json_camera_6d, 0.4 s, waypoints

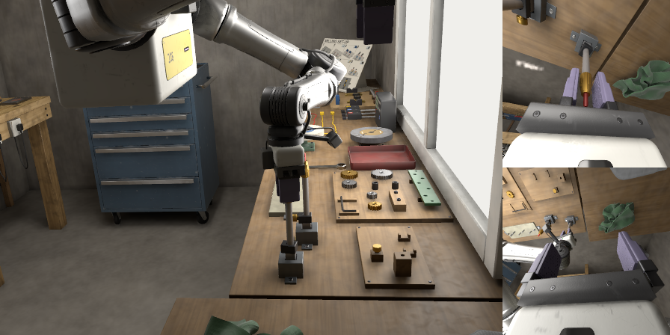R 182 -201 746, 7 94 33, -10 33 -94, 94. L 72 49 987, 7 94 33, 11 32 -94, 25. Camera 555, -7 -94 -33
{"right": {"position": [0.182, -0.201, 0.746], "rotation": [0.992, -0.029, -0.120, -0.104, 0.334, -0.937], "gripper": 0.094}, "left": {"position": [0.072, 0.049, 0.987], "rotation": [0.992, -0.098, 0.082, 0.110, 0.321, -0.941], "gripper": 0.025}}

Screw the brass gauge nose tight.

{"right": {"position": [0.182, -0.202, 0.746], "rotation": [0.992, -0.029, -0.120, -0.104, 0.334, -0.937], "gripper": 0.094}, "left": {"position": [0.072, 0.049, 0.987], "rotation": [0.785, -0.250, 0.567, 0.617, 0.221, -0.755], "gripper": 0.010}}
